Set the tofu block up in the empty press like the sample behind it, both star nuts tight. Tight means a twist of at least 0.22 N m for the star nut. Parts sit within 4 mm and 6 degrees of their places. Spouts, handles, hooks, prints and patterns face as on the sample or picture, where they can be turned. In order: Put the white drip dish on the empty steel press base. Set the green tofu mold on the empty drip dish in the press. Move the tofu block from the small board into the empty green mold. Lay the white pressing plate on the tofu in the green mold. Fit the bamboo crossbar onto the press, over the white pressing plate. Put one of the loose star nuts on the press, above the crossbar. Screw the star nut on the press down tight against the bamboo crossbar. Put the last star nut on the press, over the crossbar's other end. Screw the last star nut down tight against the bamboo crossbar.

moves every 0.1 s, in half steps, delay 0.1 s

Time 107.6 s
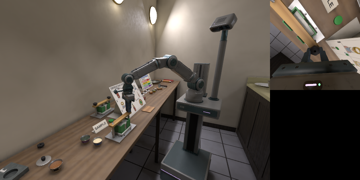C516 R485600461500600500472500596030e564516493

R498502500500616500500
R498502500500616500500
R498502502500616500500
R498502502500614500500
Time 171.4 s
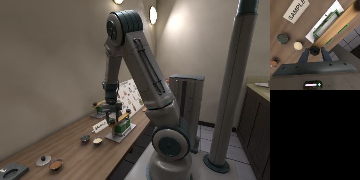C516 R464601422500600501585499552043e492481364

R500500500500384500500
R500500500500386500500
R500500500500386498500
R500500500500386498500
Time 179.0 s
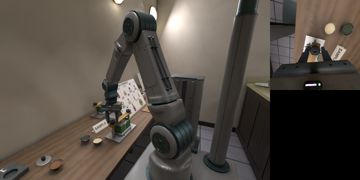C516 R464601422500600501400500502043e503480373

R500500500500496500500
hold
hold
R500500500500502500474
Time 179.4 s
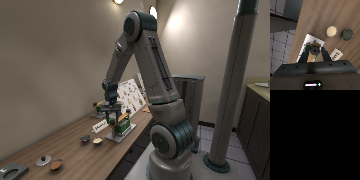C516 R464601422500600501400500497043e503480373

R500500498500510500500
R500500498500546500500
R500500500500588500500
R500500500500610502500
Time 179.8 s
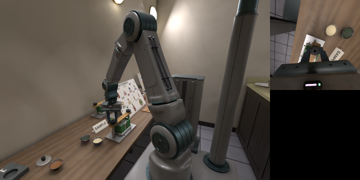C516 R464601422500600501402500519032e502480372

R500500500500614502500e489500491
R500500500500616500500
R500500500500616500500
R500500500500614500500
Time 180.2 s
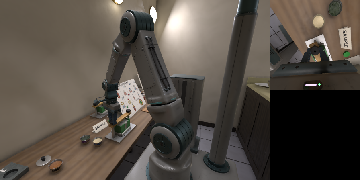C516 R464601422500600501448499585030e499480370

R500500500500614500500
R500500500502616500500
R500500500502616500500
R500500500502614502500
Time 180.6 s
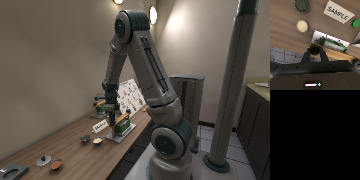C516 R464601422501600501528499596030e494481367

R500500500502614502500
R500500500502616500500
R500500502502616500500
R500500502502614500500
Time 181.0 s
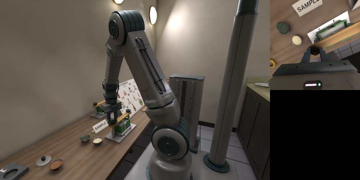C516 R464601422500600500590500544030e490482363

R500500502502614500500e479508485
R500500502502614500500
R500500502502614500500
R500500502502616500500
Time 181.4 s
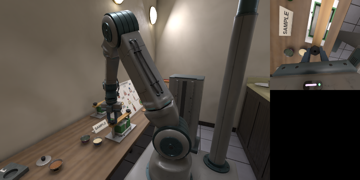C516 R464601422500600500593500464030e485484359

R500500502500616500500
R500500502500614500500
R500500502500612500500
R500500500500602500500
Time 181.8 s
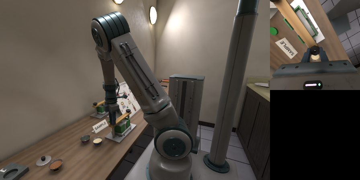C516 R464601422500600500537500407030e477487355

R500500500500586498500
R500500502500566498500
R500500502500550500500
R500500502500536500500
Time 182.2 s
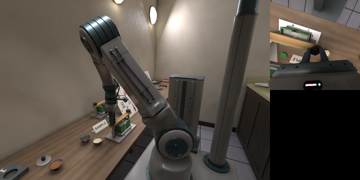C516 R464601422500600500480500402030e472491351

R500500502500524500500
R500500502500514500500
hold
hold
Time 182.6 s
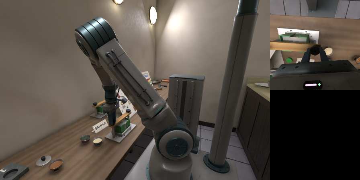C516 R464601422500600500467500406030e470491351

R500500500502502500514
hold
hold
R502502500
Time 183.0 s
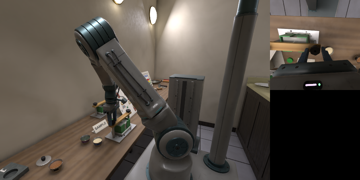C516 R464601422500600501466501406044e470491350

R502500500
R500488500
R500472500
R500446500498498500500
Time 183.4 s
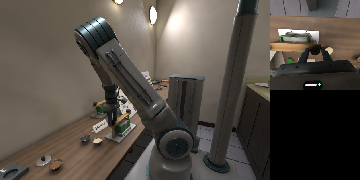C516 R464600422500600501466501406044e472490349

R500424500
R500412500
R500416498500500500516
R500436500
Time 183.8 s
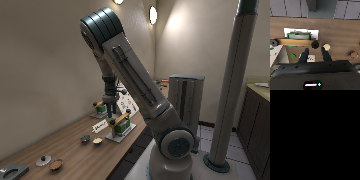C516 R464584422500600500466500406044e480485344

R500458500
R500480500
hold
hold
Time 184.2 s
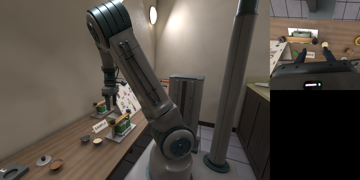C516 R464576422500600500466500406060e482483343

hold
hold
hold
hold
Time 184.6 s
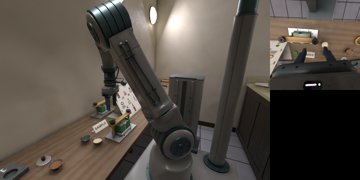C516 R464576422500600500466500406060e482483343

hold
hold
hold
hold
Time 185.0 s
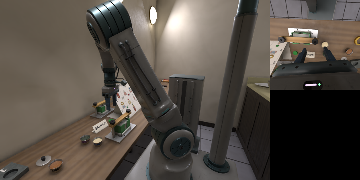C516 R464576422500600500466500406060e482483343

done
